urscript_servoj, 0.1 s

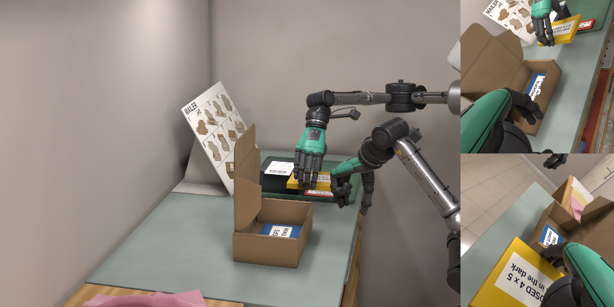R joints 91 31 -77 88 100 -66 -39, 531 10 105, 5 -1 -100, -2 100 -1, 96, tips 15 -14 122, 21 107 123, 4 107 125, -13 107 120, -28 101 104. L joints 7 51 35 133 82 -98 -10, 388 320 163, 0 1 -100, -80 60 0, 44, tips 15 -17 124, 23 -76 125, 6 -76 125, -10 -41 66, -22 -39 59. Torso joints 177. Base. Camera 234 1731 736, 29 -91 -31, -95 -30 -1
servoj([1.5928, 0.5388, -1.3371, 1.5444, 1.7511, -1.1587, -0.6791]) # right
rq_move(0) # right
set_thumb([0.015, -0.014, 0.122]) # right
set_index([0.021, 0.107, 0.123]) # right
set_middle([0.004, 0.107, 0.125]) # right
set_ring([-0.013, 0.107, 0.120]) # right
set_little([-0.028, 0.101, 0.104]) # right
servoj([0.1255, 0.8855, 0.6064, 2.3270, 1.4259, -1.7184, -0.1832]) # left
rq_move(139) # left
set_thumb([0.015, -0.017, 0.124]) # left
set_index([0.023, -0.076, 0.125]) # left
set_middle([0.006, -0.076, 0.125]) # left
set_ring([-0.010, -0.041, 0.066]) # left
set_little([-0.022, -0.039, 0.059]) # left
set_torso([0.177])
set_base([0.000, 0.000, 0.0000])

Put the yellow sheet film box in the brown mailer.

servoj([1.6285, 0.4108, -1.3825, 1.4819, 1.7149, -1.1069, -0.5941]) # right
rq_move(12) # right
set_thumb([0.014, 0.018, 0.127]) # right
set_index([0.021, 0.089, 0.128]) # right
set_middle([0.004, 0.095, 0.126]) # right
set_ring([-0.012, 0.104, 0.121]) # right
servoj([0.1243, 0.8842, 0.6065, 2.3266, 1.4253, -1.7178, -0.1844]) # left
set_thumb([0.015, -0.017, 0.125]) # left
set_middle([0.007, -0.077, 0.125]) # left
